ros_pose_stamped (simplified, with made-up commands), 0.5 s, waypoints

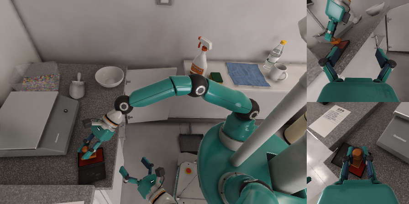R 687 208 400, 46 69 -56, 83 -56 -1, 23. L 508 187 361, 80 -60 -7, -57 -70 -44, 96. Camera 396 442 1048, 12 -64 -76, -97 -24 5
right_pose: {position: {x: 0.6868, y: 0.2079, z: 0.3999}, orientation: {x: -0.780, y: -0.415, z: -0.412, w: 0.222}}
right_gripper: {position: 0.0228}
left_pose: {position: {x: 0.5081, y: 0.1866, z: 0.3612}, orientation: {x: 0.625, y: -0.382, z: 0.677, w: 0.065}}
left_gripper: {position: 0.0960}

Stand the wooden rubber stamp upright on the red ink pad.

right_pose: {position: {x: 0.6863, y: 0.2067, z: 0.3902}, orientation: {x: -0.780, y: -0.414, z: -0.412, w: 0.222}}
right_gripper: {position: 0.0000}
left_pose: {position: {x: 0.5079, y: 0.1866, z: 0.3613}, orientation: {x: 0.625, y: -0.382, z: 0.677, w: 0.065}}
